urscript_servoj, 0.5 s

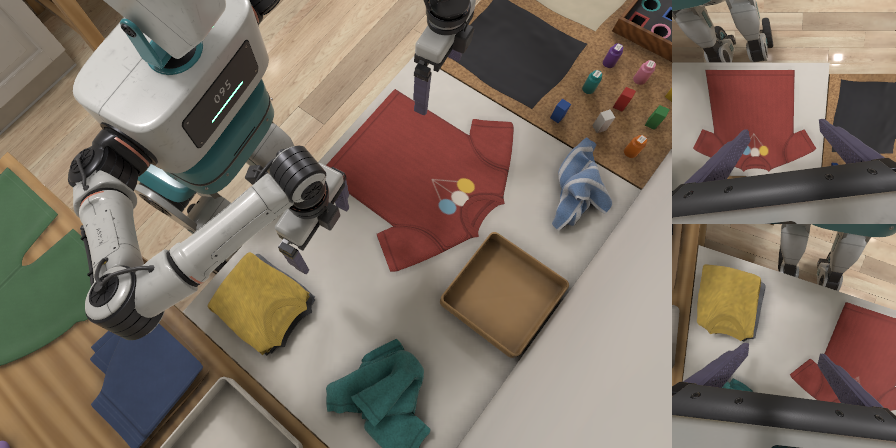R joints 115 32 -91 99 -67 98 -111, 425 -119 150, 1 0 -100, 0 100 0, 128. L joints 130 45 -110 91 -63 98 -136, 461 254 179, 0 0 -100, 0 100 0, 128. Torso joints 218. Base. Camera 692 -330 1065, -26 25 -93, 85 52 -10
servoj([2.0042, 0.5565, -1.5903, 1.7285, -1.1762, 1.7123, -1.9436]) # right
rq_move(0) # right
servoj([2.2613, 0.7794, -1.9254, 1.5956, -1.0910, 1.7118, -2.3768]) # left
rq_move(0) # left
set_torso([0.218])
set_base([0.000, 0.000, 0.0000])

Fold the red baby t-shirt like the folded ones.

servoj([2.0083, 0.5194, -1.6115, 1.7744, -1.1682, 1.6625, -1.6612]) # right
rq_move(22) # right
servoj([2.2713, 0.8313, -1.9495, 1.6878, -1.1015, 1.6787, -2.1693]) # left
rq_move(22) # left
